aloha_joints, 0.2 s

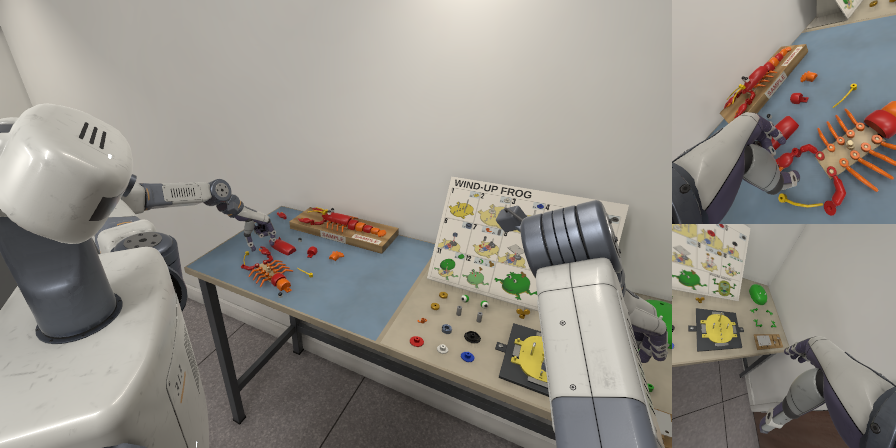R joints 94 31 -67 90 -118 94 -128, 632 -129 289, 0 0 -100, 100 0 0, 96, tips 15 -12 123, 21 106 124, 4 106 125, -13 107 122, -28 104 102. L joints 85 118 -103 86 120 -43 -31, 287 700 47, 3 -13 -99, -97 -23 0, 29, tips 15 -17 125, 15 -79 126, 6 -44 74, -9 -40 66, -21 -39 60. Torso joints 601. Base. Camera 228 -386 685, 24 85 -48, 96 -29 -3
[1.486, 2.057, -1.791, 1.502, 2.094, -0.744, -0.549, 0.31, 0.015, -0.017, 0.125, 0.015, -0.079, 0.126, 0.006, -0.044, 0.074, -0.009, -0.040, 0.066, -0.021, -0.039, 0.060, 1.634, 0.547, -1.168, 1.579, -2.060, 1.639, -2.228, 1.00, 0.015, -0.012, 0.123, 0.021, 0.106, 0.124, 0.004, 0.106, 0.125, -0.013, 0.107, 0.122, -0.028, 0.104, 0.102, 0.601, 0.000, 0.000, 0.000]

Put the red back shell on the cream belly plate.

[1.303, 1.968, -1.666, 1.501, 1.870, -0.611, -0.169, 0.39, 0.015, -0.011, 0.125, 0.015, -0.083, 0.126, 0.006, -0.043, 0.074, -0.010, -0.040, 0.066, -0.021, -0.039, 0.060, 1.634, 0.547, -1.169, 1.577, -2.061, 1.638, -2.228, 1.00, 0.015, -0.012, 0.123, 0.021, 0.106, 0.124, 0.004, 0.106, 0.125, -0.013, 0.107, 0.122, -0.028, 0.104, 0.102, 0.601, 0.000, 0.000, 0.000]
